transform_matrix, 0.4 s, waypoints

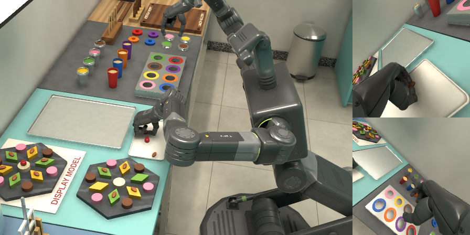R 439 -364 266, -1 0 -100, 100 -1 -1, 32, tips 15 14 124, 15 79 126, 6 44 74, -10 40 66, -21 39 59. L 528 -34 0, 0 0 -100, -96 30 0, 4, tips 17 -32 107, 18 -58 108, 7 -43 74, -10 -40 66, -21 -39 59. Base. Camera 515 1382 1139, -6 -80 -60, -100 2 7
right matrix: 0.007 1.000 -0.005 0.439 1.000 -0.007 0.003 -0.364 0.003 -0.005 -1.000 0.266; gripper: 0.032; thumb: 0.015 0.014 0.124; index: 0.015 0.079 0.126; middle: 0.006 0.044 0.074; ring: -0.010 0.040 0.066; little: -0.021 0.039 0.059
left matrix: -0.296 -0.955 -0.002 0.528 -0.955 0.296 -0.001 -0.034 0.002 0.002 -1.000 0.000; gripper: 0.004; thumb: 0.017 -0.032 0.107; index: 0.018 -0.058 0.108; middle: 0.007 -0.043 0.074; ring: -0.010 -0.040 0.066; little: -0.021 -0.039 0.059
base: 0.000 0.000 0.000

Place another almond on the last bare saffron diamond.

right matrix: 0.007 1.000 -0.006 0.440 1.000 -0.007 0.003 -0.364 0.003 -0.006 -1.000 0.266; middle: 0.006 0.044 0.073; little: -0.022 0.039 0.060
left matrix: -0.304 -0.953 -0.003 0.527 -0.953 0.304 0.000 -0.033 0.001 0.003 -1.000 0.004; gripper: 0.001; thumb: 0.018 -0.033 0.106; index: 0.019 -0.056 0.107; middle: 0.007 -0.043 0.071; ring: -0.010 -0.040 0.064; little: -0.021 -0.039 0.057
